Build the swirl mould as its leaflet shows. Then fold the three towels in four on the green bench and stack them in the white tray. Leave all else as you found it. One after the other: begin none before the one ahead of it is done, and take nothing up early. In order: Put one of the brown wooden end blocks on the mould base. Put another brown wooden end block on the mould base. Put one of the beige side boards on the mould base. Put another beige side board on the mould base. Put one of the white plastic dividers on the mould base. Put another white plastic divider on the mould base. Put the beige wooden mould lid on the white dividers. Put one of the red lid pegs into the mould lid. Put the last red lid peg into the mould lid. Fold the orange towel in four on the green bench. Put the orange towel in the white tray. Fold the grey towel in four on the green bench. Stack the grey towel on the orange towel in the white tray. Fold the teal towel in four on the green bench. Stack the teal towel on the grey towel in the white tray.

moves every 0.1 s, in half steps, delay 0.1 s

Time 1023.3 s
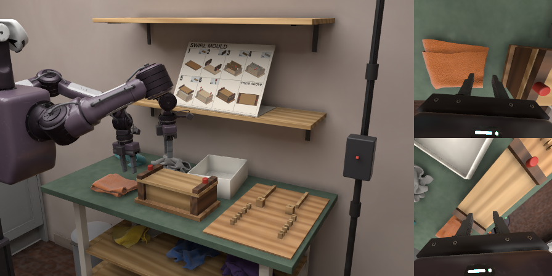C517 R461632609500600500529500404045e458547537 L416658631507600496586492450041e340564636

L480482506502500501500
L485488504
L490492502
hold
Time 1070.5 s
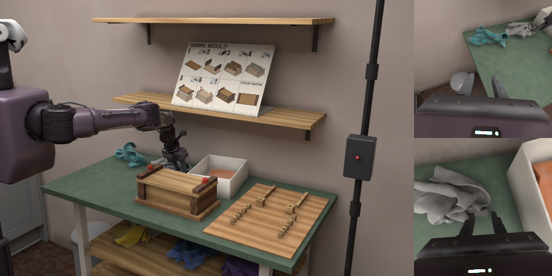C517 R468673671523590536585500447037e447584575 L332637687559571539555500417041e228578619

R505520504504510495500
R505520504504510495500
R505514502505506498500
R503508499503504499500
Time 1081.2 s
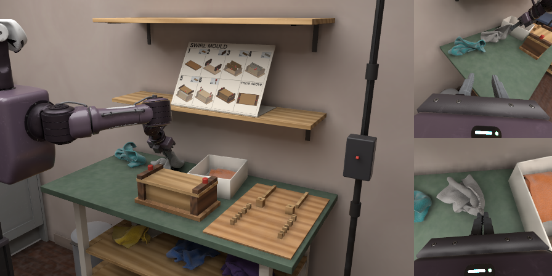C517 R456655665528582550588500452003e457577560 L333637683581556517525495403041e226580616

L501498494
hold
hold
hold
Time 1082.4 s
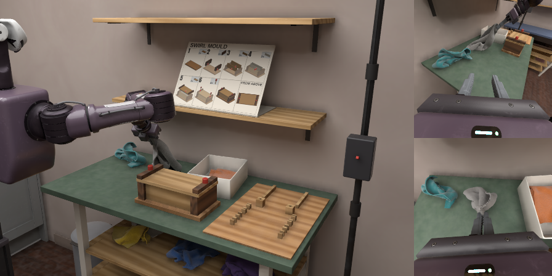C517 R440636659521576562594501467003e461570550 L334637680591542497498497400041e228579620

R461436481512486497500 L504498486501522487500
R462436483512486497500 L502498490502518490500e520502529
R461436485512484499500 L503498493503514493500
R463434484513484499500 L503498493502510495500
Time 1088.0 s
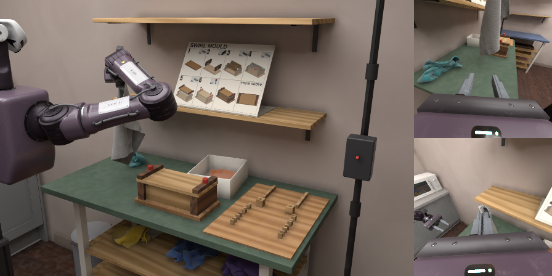C517 R411565648484534593599501517003e463560524 L335637678592531478477501403041e233578627

hold
hold
hold
hold
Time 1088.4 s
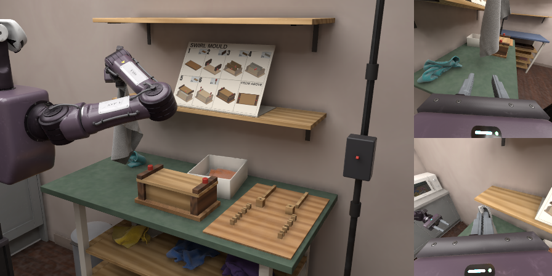C517 R411565648484534593599501517003e463560524 L335637678592531478477501403041e233578627

hold
hold
hold
hold
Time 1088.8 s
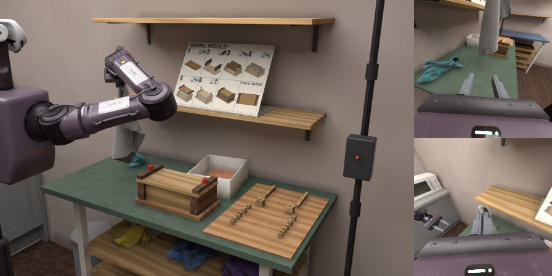C517 R411565648484534593599501517003e463560524 L335637678592531478477501403041e233578627

hold
hold
hold
hold
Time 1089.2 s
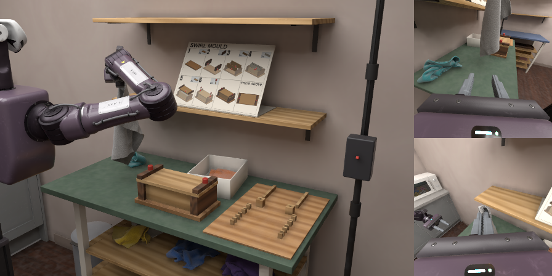C517 R411565648484534593599501517003e463560524 L335637678592531478477501403041e233578627

hold
hold
hold
hold
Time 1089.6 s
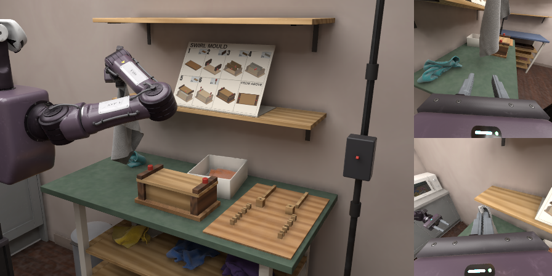C517 R411565648484534593599501517003e463560524 L335637678592531478477501403041e233578627

hold
hold
hold
hold
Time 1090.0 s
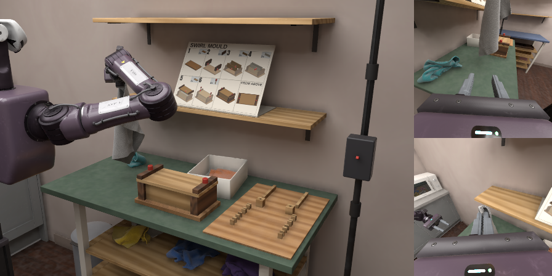C517 R411565648484534593599501517003e463560524 L335637678592531478477501403041e233578627

hold
hold
hold
hold
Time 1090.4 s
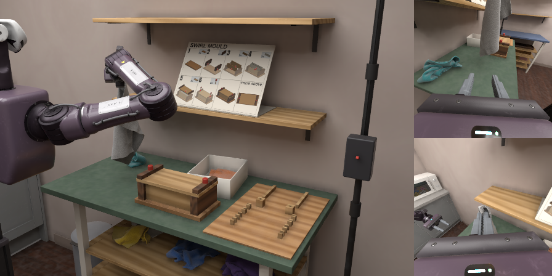C517 R411565648484534593599501517003e463560524 L335637678592531478477501403041e233578627

hold
hold
hold
hold
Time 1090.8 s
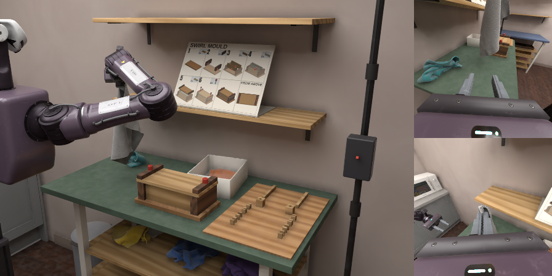C517 R411565648484534593599501517003e463560524 L335637678592531478477501403041e233578627

hold
hold
Re502494501 Le506492507
hold
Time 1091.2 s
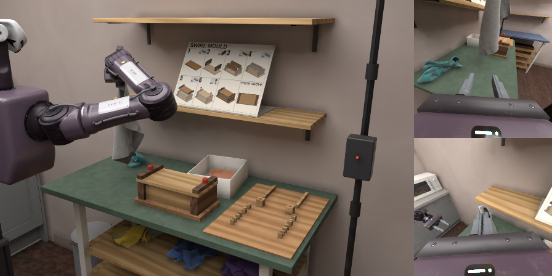C517 R411565648484534593599501517003e463560524 L335637678592531478477501403041e233578627

Re501488498 Le510482513
R502502496e502484496 Le513476515
Re503482497 L501498498e513474515
Re503482499 Le515476515
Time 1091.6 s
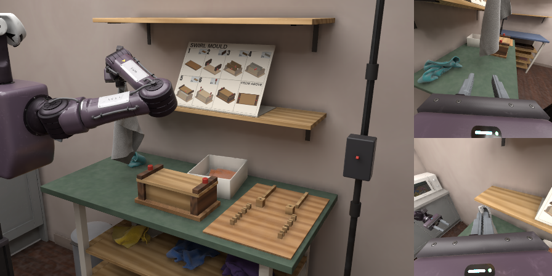C517 R411565648484534593599501517003e464557523 L335636678592531478477501403041e234574628

Re503480499 Le516472518
R499500497e501478498 Le516472518
Re501480498 Le517476516
Re503482499 Le515478515
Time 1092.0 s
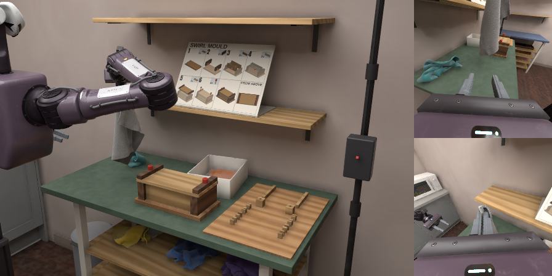C517 R411565648484534593599501517003e464552522 L335637678592531478477501403041e237568631

Re503478499 Le519478517
Re503476499 Le521478518
Re503474499 Le521478518
Re501474498 Le521480516
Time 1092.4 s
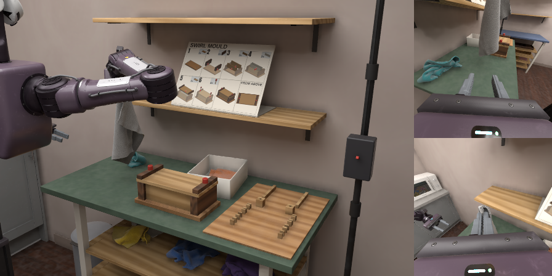C517 R411565648484534593599501517003e465547522 L335637678592531478477501403041e240562634

R500498496e503478499 Le520484515
R500498496e502478501 Le520486513
Re502476501 Le520486513
Re501478503 Le519488511
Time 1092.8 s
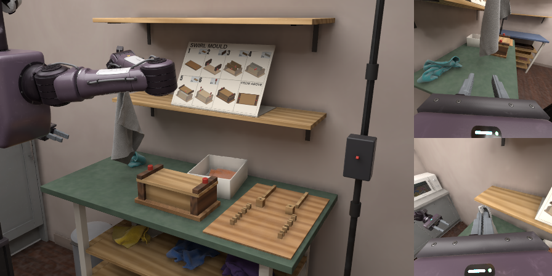C517 R411565648484534593599501517003e465542521 L335637678592531478477501403041e244558637

Re501476503 Le520490509
Re501478503 L499496497e518492508
R500498496e501486503 Le515496506
Re500490504
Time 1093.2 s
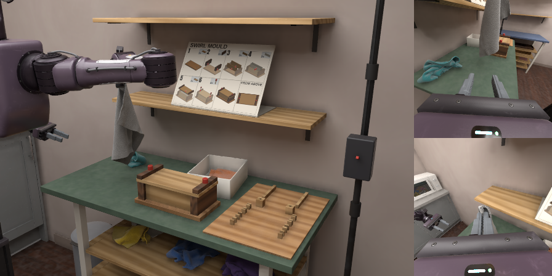C517 R411565648484534593599501517003e465537521 L335637678592531478477501403041e247555639

Re500494504 L501496498e507502503
Le507502503
hold
hold
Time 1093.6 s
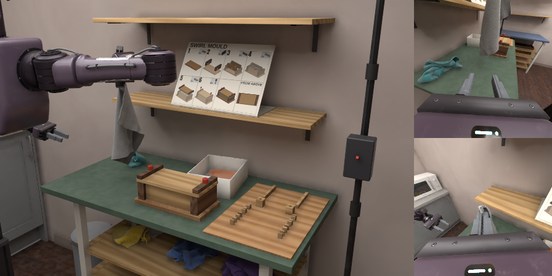C517 R410565648484534593599501517003e465535520 L335637678592531478477501403041e248554639

hold
hold
hold
hold
R500498496497496497500
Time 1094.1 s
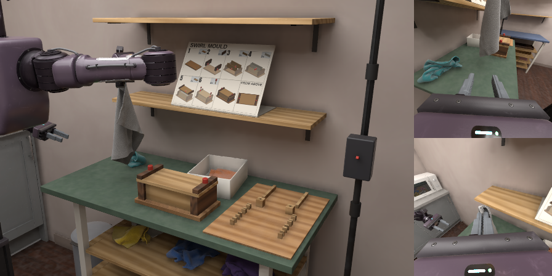C517 R411565648484534593599501517003e465535520 L335637678592531478477501403041e248554639

R501500494491492492500
R500500491485490489500
R499502488483488488500
R501502487481488488500
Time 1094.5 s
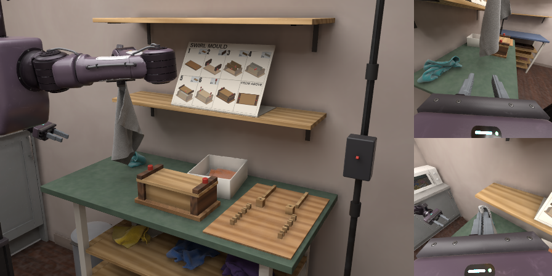C517 R411565647482541589598497522003e465533521 L335637678592531478477501403041e248554639

R501502487481488488500
R499502487482488486500
R500502489480488485500
R500502489480486487500
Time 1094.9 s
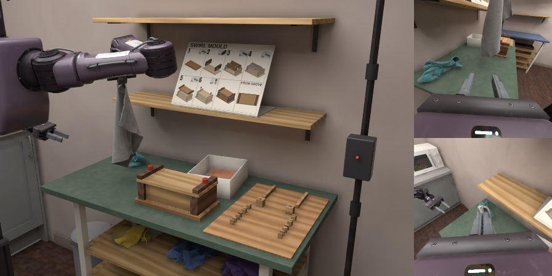C517 R411566645479555581595491531003e465529525 L335637678592531478477501403041e248554639

R500502489481486488500
R500502489482488486500
R499502487482488486500
R501502487481488488500
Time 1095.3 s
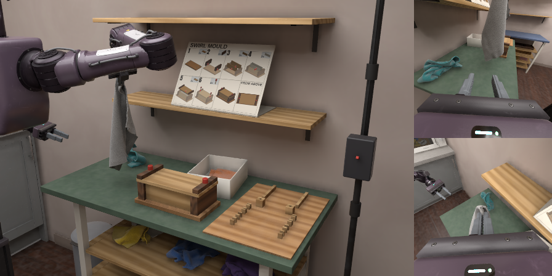C517 R411567644478569569590487542003e464524531 L335637678592531478477501403041e248554639

R501502487481488488500
R500502489482486486500
R500504489480486485500
R499504488480488487500
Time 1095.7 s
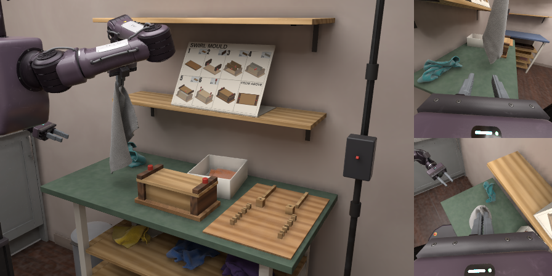C517 R411568642479580557583484553003e462519538 L335637678592531478477501403041e248554639

R499502488481488488500
R501502487482486486500
R501502487482486486500
R501502487481488488500e471460535
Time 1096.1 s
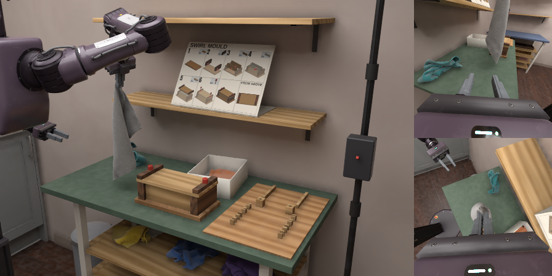C517 R411569640484589542576484563003e458513546 L335637678592531478477501403041e248554639

R501502487481488488500e467452531
R500502489482488486500e462452531
R499504488482488486500e457452534
R501502487482486486500e455454533
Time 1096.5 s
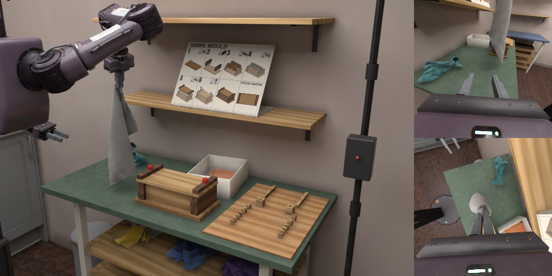C517 R411570638489595529569486571003e451504552 L335637678592531478477501403041e248554639

R501502487481486488500e453458532
R501502487481488488500e449460532
R501502487482488486500e444460532
R501502487482488486500e440464533
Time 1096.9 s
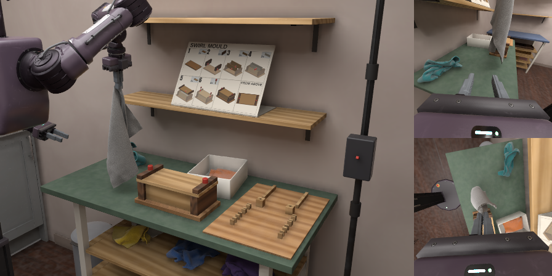C517 R411571636498599513559491580003e441494558 L335637678592531478477501403041e248554639

R501502487481488488500e438468532
R500502489483488488500
R502502490485490489500
R502502490488492493500
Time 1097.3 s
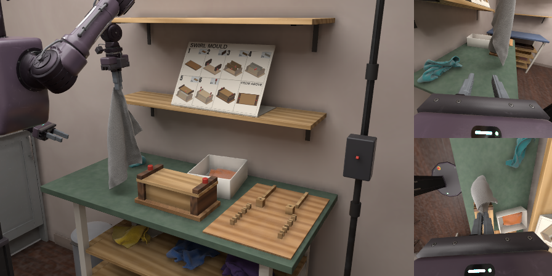C517 R411572635508600499551497586003e429487564 L335637678592531478477501403041e248554639

R501500492493494495500e469492515
Re479492508
hold
hold
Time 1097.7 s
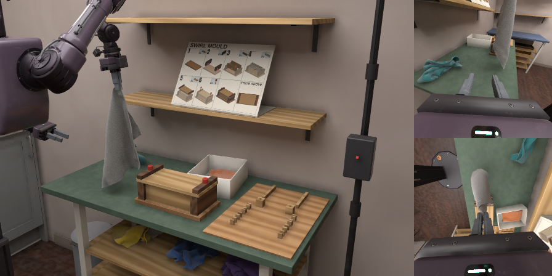C517 R411572634513599493547500588003e424485566 L335637678592531478477501403041e248554639

hold
hold
hold
R502500496
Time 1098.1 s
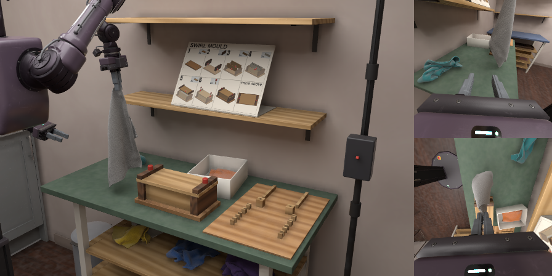C517 R411572634513599494547500588003e424485566 L335637678592531478477501403041e248554639

hold
R501500494
hold
hold
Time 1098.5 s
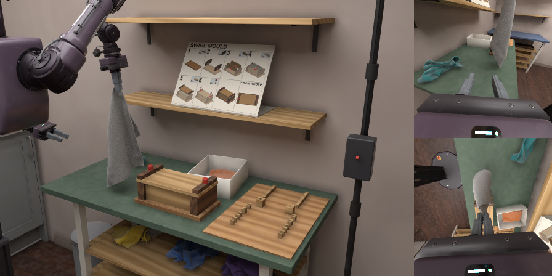C517 R411572634513599494547500588003e424485566 L335637678592531478477501403041e248554639

hold
hold
hold
hold
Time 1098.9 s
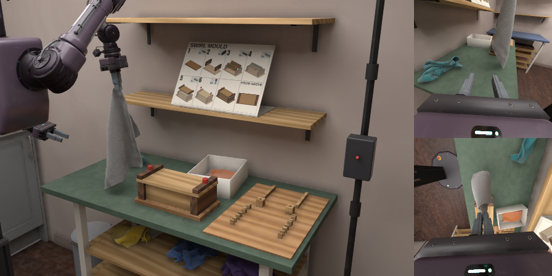C517 R411572634512599494547500588003e424485566 L335637678592531478477501403041e248554639

hold
hold
hold
hold
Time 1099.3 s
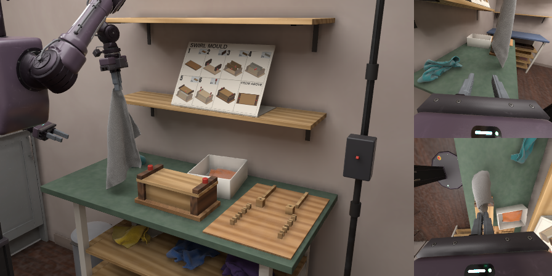C517 R411572634513599494547500588003e424485566 L335637678592531478477501403041e248554639

hold
hold
hold
hold
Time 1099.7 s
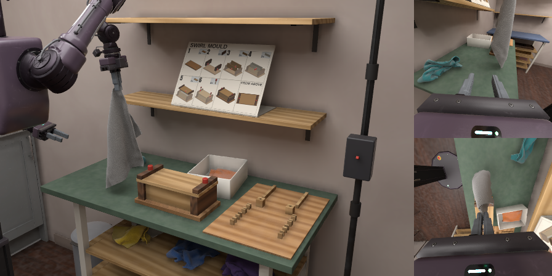C517 R411572634513599494547500588003e424485566 L335637678592531478477501403041e248554639

hold
hold
hold
hold
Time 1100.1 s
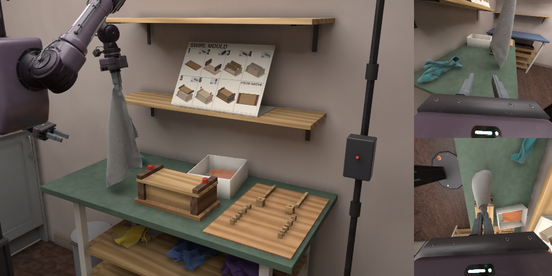C517 R411572634513599494547500588003e424485566 L335637678592531478477501403041e248554639

hold
hold
hold
hold
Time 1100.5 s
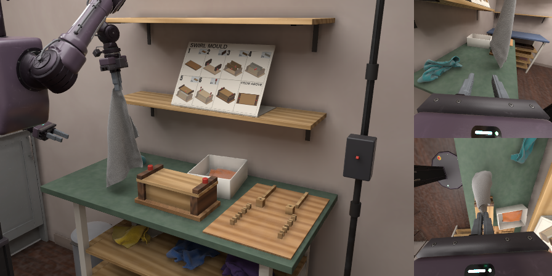C517 R411572634513599494547500588003e424485566 L335637678592531478477501403041e248554639

hold
hold
hold
hold
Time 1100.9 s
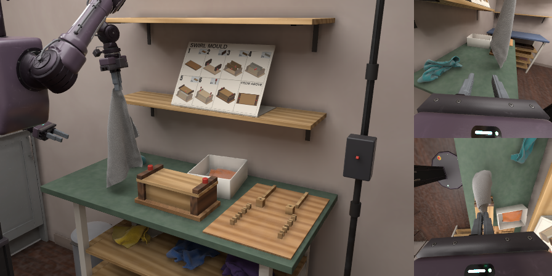C517 R411572634513599494547500588003e424485566 L335637678592531478477501403041e248554639

hold
hold
hold
hold
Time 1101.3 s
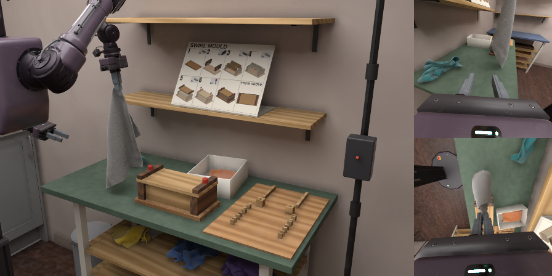C517 R411572634513599494547500588003e424485566 L335637678592531478477501403041e248554639

hold
hold
hold
hold
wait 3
